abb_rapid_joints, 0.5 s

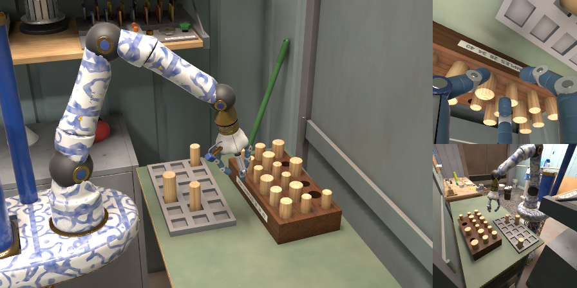R joints -20 17 -34 112 24 44 -114, 517 -46 164, 24 7 -97, 5 100 9, 42, tips 0 -29 146, 25 14 147, -25 15 146. Torso joints 590. Base. Camera -35 -1300 989, 32 82 -48, 93 -36 0
MoveAbsJ [-20.1,16.9,-34.1,111.6,23.7,43.9,-114.1], vmax, fine, tool0;
g_MoveTo 42.4;
Set_thumb [0.0,-29.0,146.4];
Set_index [25.3,14.5,146.6];
Set_middle [-25.4,14.9,146.3];
Set_torso [590.4];
Set_base [0.0,0.0,0.0];

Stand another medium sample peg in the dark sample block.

MoveAbsJ [-27.5,2.4,-32.3,131.9,18.4,35.2,-104.6], vmax, fine, tool0;
g_MoveTo 42.3;
Set_thumb [0.0,-29.1,146.4];
Set_index [25.3,14.3,146.6];
Set_middle [-24.8,14.8,146.3];
